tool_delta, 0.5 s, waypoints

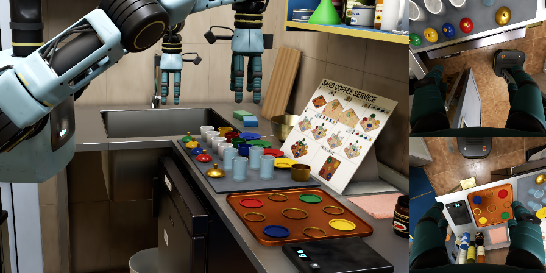R 92 192 1073, 0 100 0, -2 0 100, 112, tips 19 -66 131, 19 66 131, -19 66 131, -19 -66 131. L -94 296 1527, 0 100 0, 2 0 -100, 112, tips 19 66 131, 19 -66 131, -19 -66 131, -19 66 131. Base. Camera 526, 1 27 96, 100 -3 0

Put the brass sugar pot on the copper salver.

R500504501500500500500 L500496502500500500500 B511583421
